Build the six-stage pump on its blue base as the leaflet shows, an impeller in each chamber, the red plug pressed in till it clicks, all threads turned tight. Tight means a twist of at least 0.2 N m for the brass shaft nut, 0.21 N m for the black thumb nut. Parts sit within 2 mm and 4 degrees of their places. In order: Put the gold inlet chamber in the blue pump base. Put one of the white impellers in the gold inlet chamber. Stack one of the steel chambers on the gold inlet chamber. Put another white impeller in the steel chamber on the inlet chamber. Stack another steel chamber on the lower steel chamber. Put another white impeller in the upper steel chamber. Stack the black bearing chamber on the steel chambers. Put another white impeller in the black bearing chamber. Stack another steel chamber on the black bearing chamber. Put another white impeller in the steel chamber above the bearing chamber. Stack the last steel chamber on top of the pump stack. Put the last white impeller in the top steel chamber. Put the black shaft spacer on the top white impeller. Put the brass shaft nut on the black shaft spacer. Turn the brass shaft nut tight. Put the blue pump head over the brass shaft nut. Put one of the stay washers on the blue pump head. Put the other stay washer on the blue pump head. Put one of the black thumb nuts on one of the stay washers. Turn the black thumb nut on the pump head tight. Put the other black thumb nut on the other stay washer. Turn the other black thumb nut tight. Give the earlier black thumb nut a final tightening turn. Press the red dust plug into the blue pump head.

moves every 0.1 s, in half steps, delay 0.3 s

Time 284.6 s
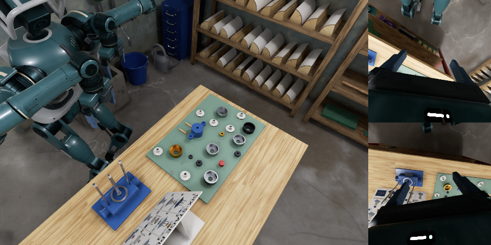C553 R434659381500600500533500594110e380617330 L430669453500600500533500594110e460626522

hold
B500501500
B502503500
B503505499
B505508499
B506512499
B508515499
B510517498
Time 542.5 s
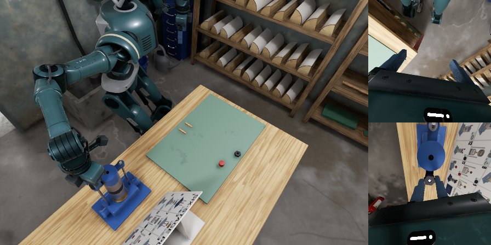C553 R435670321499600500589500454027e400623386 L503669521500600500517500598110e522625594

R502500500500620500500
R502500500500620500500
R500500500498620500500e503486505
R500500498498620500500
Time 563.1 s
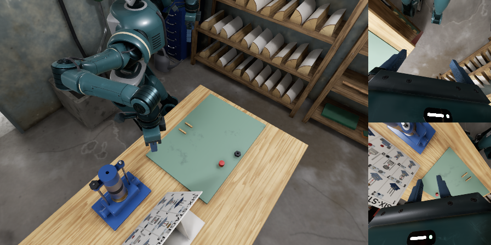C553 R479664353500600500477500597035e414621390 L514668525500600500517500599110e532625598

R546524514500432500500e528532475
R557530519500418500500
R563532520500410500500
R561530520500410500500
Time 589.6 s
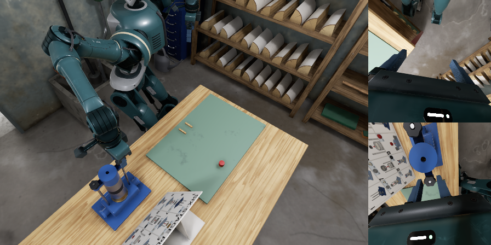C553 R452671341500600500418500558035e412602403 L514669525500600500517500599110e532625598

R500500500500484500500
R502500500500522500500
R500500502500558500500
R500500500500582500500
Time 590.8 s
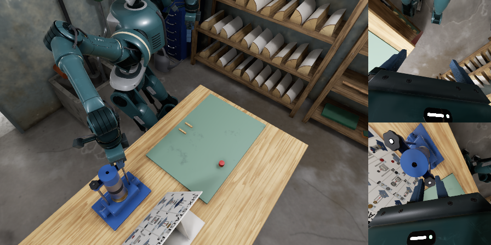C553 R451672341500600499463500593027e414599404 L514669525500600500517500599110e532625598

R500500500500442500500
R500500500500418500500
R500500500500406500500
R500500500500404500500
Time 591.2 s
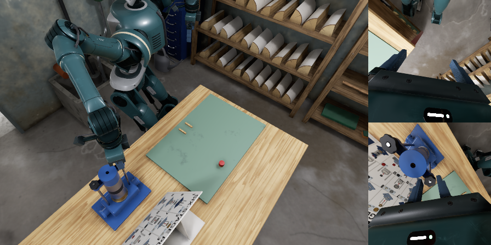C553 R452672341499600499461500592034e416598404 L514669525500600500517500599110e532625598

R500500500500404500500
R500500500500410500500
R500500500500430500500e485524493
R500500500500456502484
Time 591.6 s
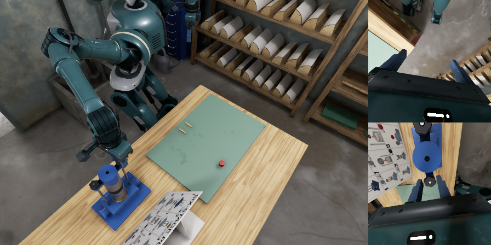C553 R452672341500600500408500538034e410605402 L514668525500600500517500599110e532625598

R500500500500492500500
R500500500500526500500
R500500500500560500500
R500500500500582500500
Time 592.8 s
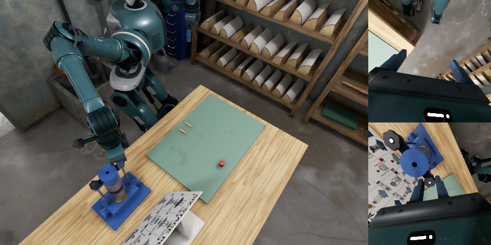C553 R451672341499600500462500593028e414599403 L514668525500600500517500598110e532625598

R498500500500442500500
R498500500500418500500
R500500500500406500500
R502500500500404500500
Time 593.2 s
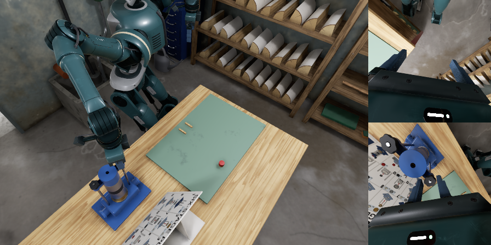C553 R452672341499600500454500589034e415599403 L514669525500600500517500599110e532625598

R500500500500406500500
R500500500500410500500
R500500500500428500500e483526494
R500500500500452500500
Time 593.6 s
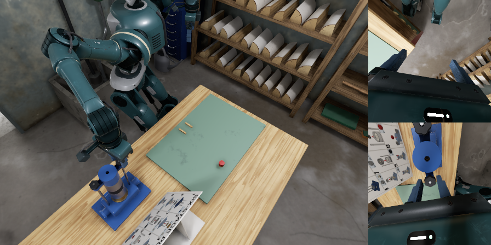C553 R452672341500600500408500539034e410605402 L514669525500600500517500599110e532625598

R500500500500476500500
R500500500
hold
hold
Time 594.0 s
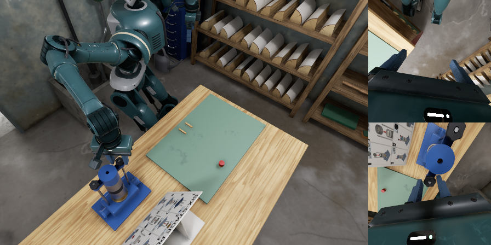C553 R452672341500600500400500501034e407609401 L514668525500600500517500599110e532625598

R500500500500516500484
R500500500500534500500
R500500500500560500500
R500500500500582500500
R500500500500594500500
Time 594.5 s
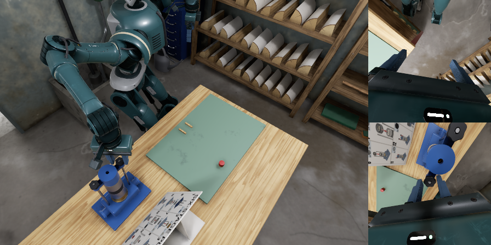C553 R452672341500600500400500509028e408608401 L514668525500600500517500599110e532625598

R500500500500596500500
R500500500500596500500
R502500500500590500500e521478507
R502500500500570500500
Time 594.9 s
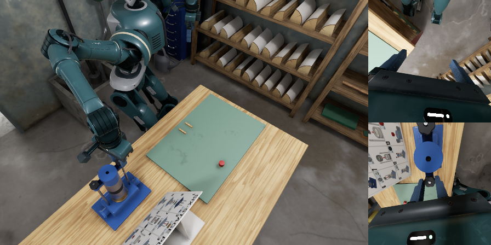C553 R451672341500600500417500556027e411603402 L514669525500600500517500599110e532625598

R502500498500544500510
R502500498500510500508
R502500498500476500500
R500500500500440500500
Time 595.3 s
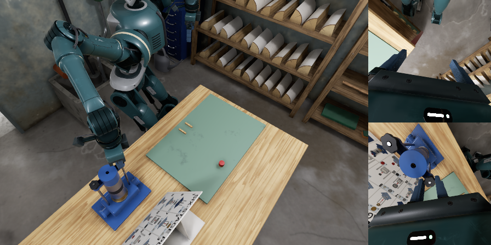C553 R451672341500600500467500594027e415599404 L514668525500600500517500599110e532625598

R498500500500418500500
R500500502500406500500
R500500500500404500500
R500500500500404500500
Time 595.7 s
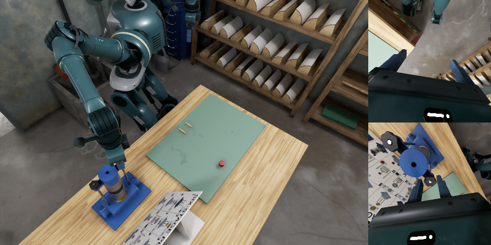C553 R452672341500600500454500589035e414600403 L514669525500600500517500599110e532625598

R498500500500410500500
R500500500500430500500
R500500500500456500484
R500500500500490500500
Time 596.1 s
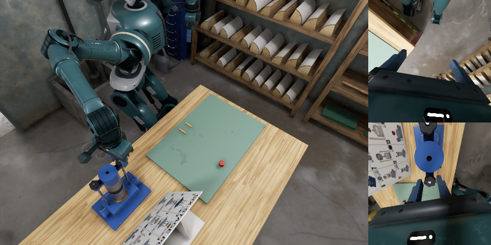C553 R452672341500600500405500531035e409606401 L514669525500600500517500599110e532625598

R500500500500524500500e500498500
R500500500500558500500
R500500500500584500500
R500500500500596500500
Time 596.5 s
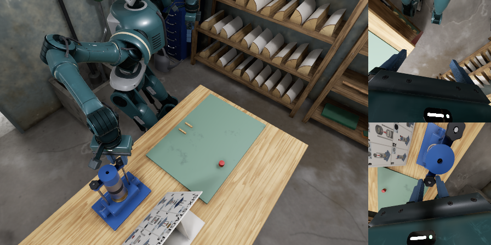C553 R452672341500600500400500508029e408608401 L514668525500600500517500599110e532625598

R500500500500596500500
R500500500500596500500
R502500500500590500500
R502500500500570500500e517484506
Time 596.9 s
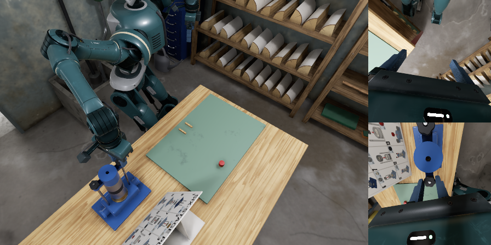C553 R451672341500600500423500564028e412602403 L514669525500600500517500599110e532625598

R502500498500544500510
R502500498500508500506
R500500500500474500500
R498500500500442500500
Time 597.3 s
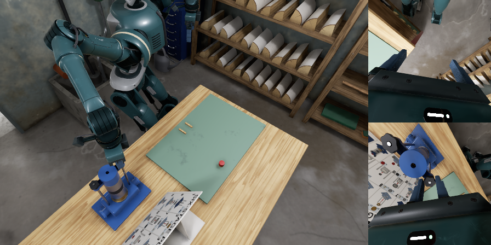C553 R451672341500600500471500596029e416598404 L514669525500600500517500599110e532625598

R498500500500418500500
R500500500500408500500
R502500500500404502500
R500500500500404502500
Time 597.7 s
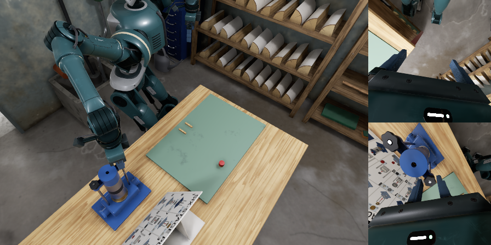C553 R451672341500600500447500585034e413601403 L514668525500600500517500599110e532625598

R500500500500410500500
R500500500500430500500
R500500500500456500484e489518495
R500500500500492500500
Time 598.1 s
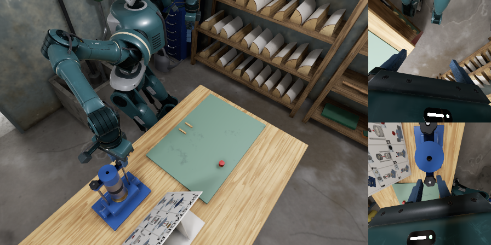C553 R452672341499600500405499531034e409606401 L514669525500600500517500599110e532625598

R500500500500524500500
R500500500500558500500
R500500500500582500500
R500500500500594500500
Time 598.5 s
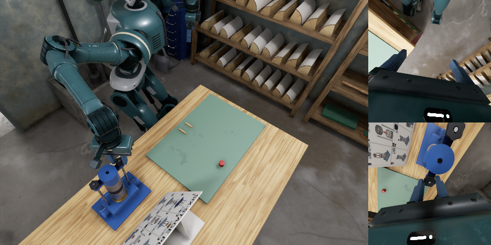C553 R452672341500600500400500506028e407609401 L514669525500600500517500599110e532625598

R500500500500598500500
R502500500500596500500
R502500500500592500500e519478506
R502500500500570500500
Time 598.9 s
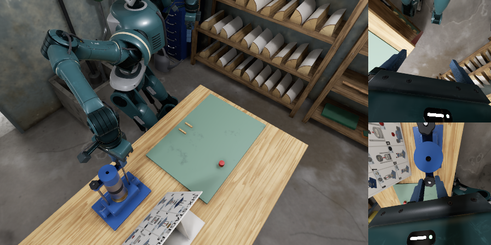C553 R451672341499600500417500556027e411604402 L514668525500600500517500599110e532625598

R502500498500544500510
R502500498500510500508
R502500498500476500500
R498500500500440500500
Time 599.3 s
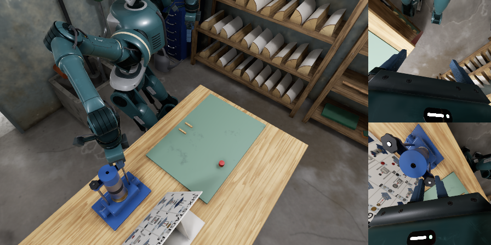C553 R451672341499600500470500595027e415598404 L514668525500600500517500598110e532625598

R498500502500424500500
R500500500500446500500
hold
R500500500500496500500
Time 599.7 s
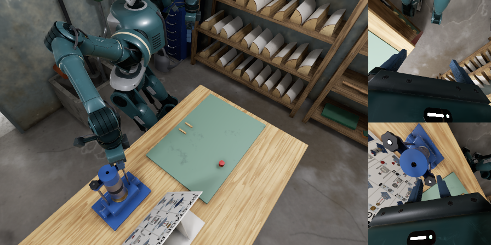C553 R451672341499600500448500585035e413601403 L514669525500600500517500599110e532625598

hold
hold
hold
hold
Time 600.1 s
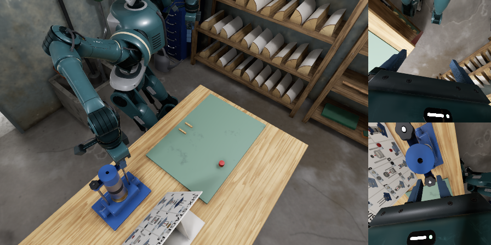C553 R452672341499600500434500575035e412602403 L514669525500600500517500599110e532625598

R500500500500462500500
R500500500500422500500
R500500500500406500500
R500500500500410500500
R500500500500428500500
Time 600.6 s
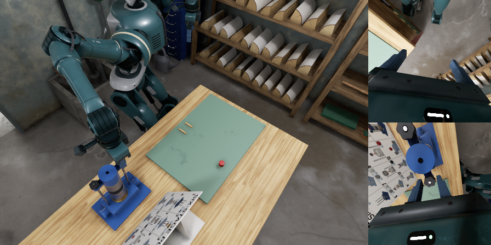C553 R452672341500600500421500562035e410604402 L514669525500600500517500599110e532625598

R500500500500454500484
R500500500500492500500
R502500500500526500500
R500500500500558500500e507490504
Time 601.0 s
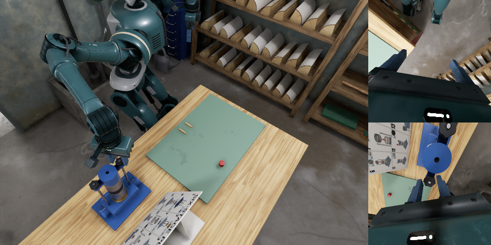C553 R451672341500600500400500508035e407608401 L514669525500600500517500599110e532625598

R500500500500582500500
R500500500500594500500
R500500500500598500500
R500500500500596500500
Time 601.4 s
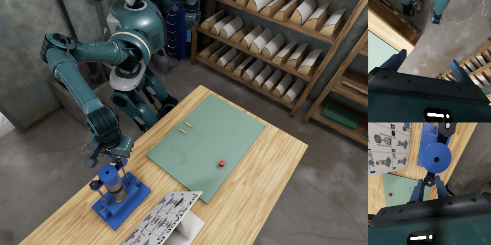C553 R451672341500600500405500532028e409606402 L514669525500600500517500599110e532625598

R500500500500592500500
R500500498500572500500
R502500498500544500510
R502500498500508500506
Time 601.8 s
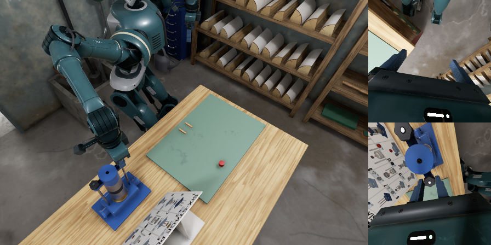C553 R451672341500600500442500581028e413601403 L514668525500600500517500599110e532625598

R500500500500476500500
R498500500500442500500e477522493
R498500500500418500500
R500500500500406500500
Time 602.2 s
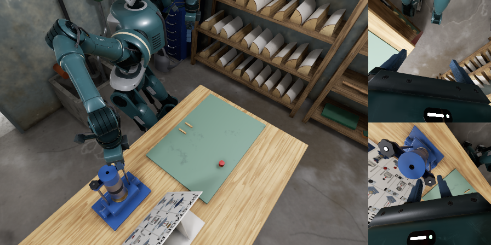C553 R452672341500600499472500596035e416598404 L514669525500600500517500599110e532625598

R500500500500404500500
R500500500500404500500
R500500500500410502500
R500500500500430502500
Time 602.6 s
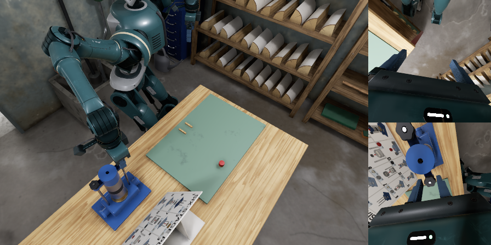C553 R452672341500600500421500561034e410605402 L514668525500600500517500599110e532625598

R502500500500456500484
R500500500500492500500
R500500500500526500500
R500500500500558500500
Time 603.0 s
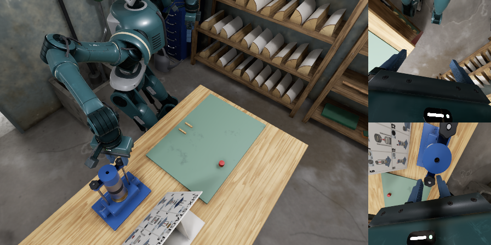C553 R451672341499600500401499512034e408608401 L514669525500600500517500599110e532625598

R500500500500582500500e511482506
R500500500500594500500
R500500500500598500500
R502500500500596500500
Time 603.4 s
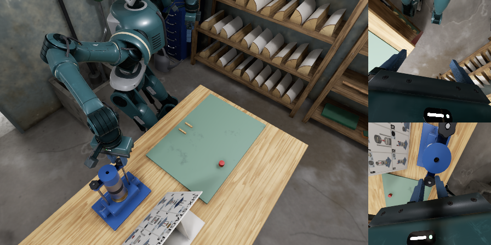C553 R451672341499600500403500525027e409607401 L514668525500600500517500599110e532625598

R502500500500592500500
R502500500500572500500
R502500498500546500510
R502500498500510500508
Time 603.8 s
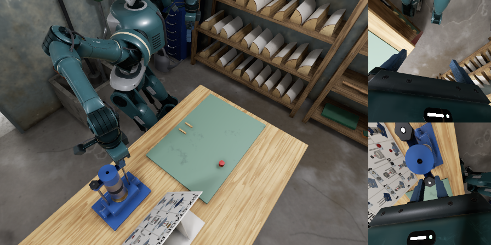C553 R451672341499600500449500586027e414600403 L514668525500600500517500599110e532625598

R502500498500478500500
R500500500500444500500
R498500502500418500500
R498500500500406500500e469532491
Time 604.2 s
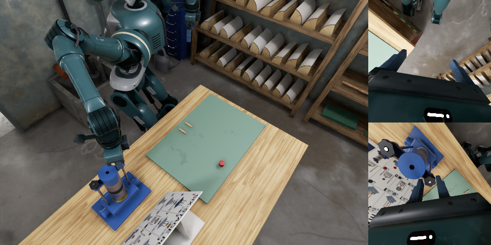C553 R452672341499600500469500595035e415599404 L514669525500600500517500599110e532625598

R500500500500404500500
R500500500500406500500
R500502500500410500500
R500500500500430500500
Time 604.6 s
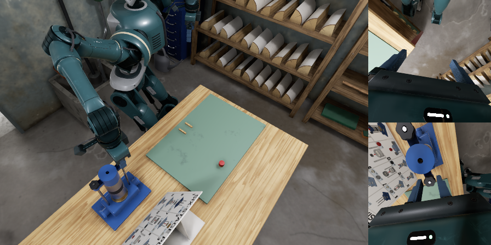C553 R451672341499600500427500568035e411603402 L514668525500600500517500599110e532625598

R500500500500456500484
R500500500500498500500
R502500500500536500500
R500500500500576500500
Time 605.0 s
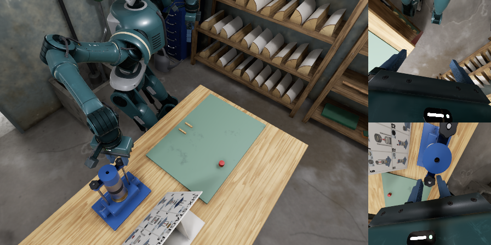C553 R451672341500600500401500512035e407608401 L514669525500600500517500599110e532625598

R500500500500596500500
R500500500500586500500e515480507
R502500500500562500500
R500500500500534500500
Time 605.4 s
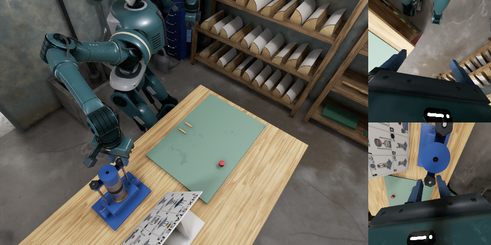C553 R452672341500600500406500533035e409606401 L514669525500600500517500599110e532625598

hold
hold
R502500500500532500500
R502498500500560500500
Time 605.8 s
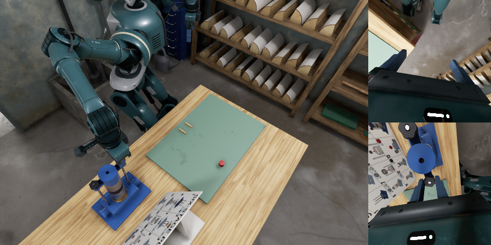C553 R451672341499600500431500572027e411603402 L514668525500600500517500599110e532625598

R502498500500572500500
R502498500500568498500
R502498498500546498500
R500498498500522500500
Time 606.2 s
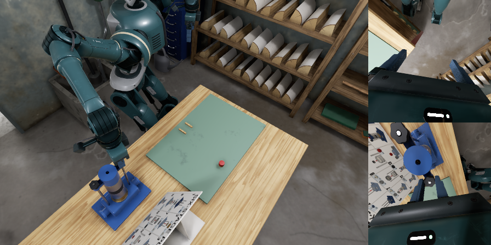C553 R451672341499600500446500584027e413601403 L514668525500600500517500599110e532625598

hold
hold
R500498498498488500510
R500498498498470500507
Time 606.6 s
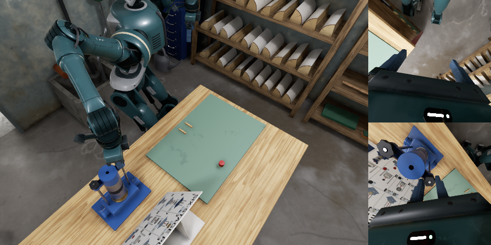C553 R452672341500600500475500597027e416598404 L514668525500600500517500599110e532625598

R498498498500442500500
R500502500500420500500e474528490
R500502500500406500500
R500500500500404502500
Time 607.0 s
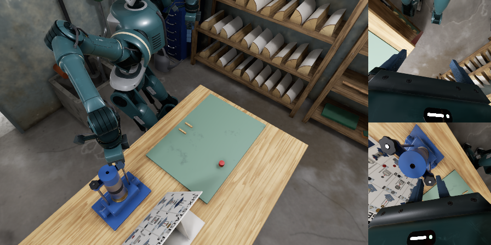C553 R452671341500600499461501592034e414600403 L514668525500600500517500599110e532625598

R500500500500406502500
R500500500500410500500
R500500500500428500500
R500500500500456500484
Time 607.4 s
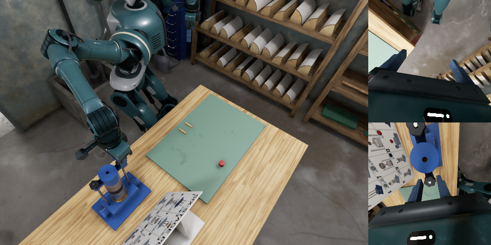C553 R452672341499600499412500547034e409606401 L514669525500600500517500599110e532625598

R500500500500498500500
R500500500500536500500
R500500500500574500500
R500500500500598500500e515478507
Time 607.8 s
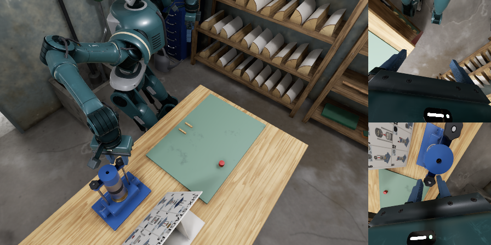C553 R452672341500600500400500505030e407608401 L514669525500600500517500599110e532625598

R500500500500588500500
R502500500500562500500
R502500500500536500500
R502500500500516500500
